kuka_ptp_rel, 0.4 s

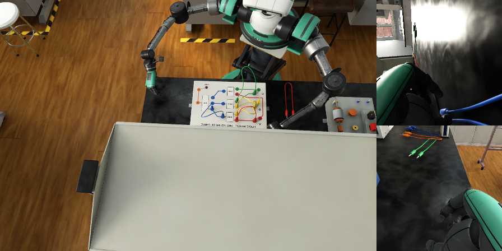R joints 81 61 -65 72 111 -54 0, 645 -310 63, -9 52 -85, 99 17 0, 19, tips 15 23 125, 15 70 125, 6 44 74, -10 40 66, -21 39 59. L joints 103 56 -107 83 89 -17 -57, 716 280 21, 67 25 -69, -35 94 0, 17, tips 14 -24 125, 15 -68 126, 6 -44 74, -10 -40 66, -21 -39 60. Torso joints 163. Base. Camera 1142 346 1396, -28 -28 -92, -57 82 -8

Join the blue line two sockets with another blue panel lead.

R: GRIP(18.5)
L: PTP_REL {A1 -1.98, A2 0.67, A3 1.94, A4 -1.55, A5 5.00, A6 -0.19, A7 -6.55}
L: GRIP(16.3)
